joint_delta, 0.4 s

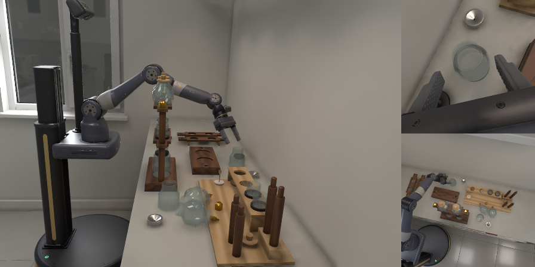R joints 8 62 44 -36 49 -119, 770 -193 950, 40 -50 -77, -77 -64 0, 77. Torso joints 493. Base. Camera 444 -1625 1399, 11 95 -28, 99 -10 5

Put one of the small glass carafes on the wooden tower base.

R504517482503499494500 B500500500
